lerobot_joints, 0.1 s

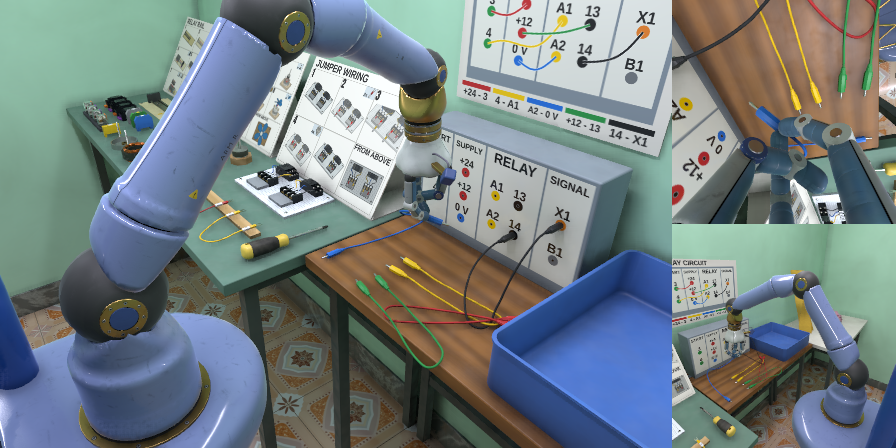R joints 10 33 19 87 -13 57 -116, 592 26 124, 9 -1 -100, -62 78 -7, 13, tips 0 28 100, 7 -1 142, -8 -1 142. Torso joints 468. Base. Camera -34 -523 582, 53 68 -50, 78 -62 -2
{"j1.pos": 9.8, "j2.pos": 32.9, "j3.pos": 18.7, "j4.pos": 86.5, "j5.pos": -13.3, "j6.pos": 57.5, "j7.pos": -116.2, "grip.pos": 9, "thumb_x.pos": 0.0, "thumb_y.pos": 28.2, "thumb_z.pos": 100.4, "index_x.pos": 7.0, "index_y.pos": -1.0, "index_z.pos": 141.8, "middle_x.pos": -7.5, "middle_y.pos": -1.3, "middle_z.pos": 141.9, "t1.pos": 467.8, "forward.pos": 0.0, "left.pos": 0.0, "turn_left.pos": 0.0}

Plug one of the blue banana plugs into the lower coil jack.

{"j1.pos": 13.7, "j2.pos": 32.2, "j3.pos": 22.2, "j4.pos": 88.9, "j5.pos": -17.0, "j6.pos": 52.0, "j7.pos": -132.2, "grip.pos": 10, "thumb_x.pos": 0.0, "thumb_y.pos": 28.1, "thumb_z.pos": 100.4, "index_x.pos": -8.7, "index_y.pos": -3.1, "index_z.pos": 132.3, "middle_x.pos": 8.4, "middle_y.pos": -2.2, "middle_z.pos": 133.0, "t1.pos": 467.9, "forward.pos": 0.0, "left.pos": 0.0, "turn_left.pos": 0.0}
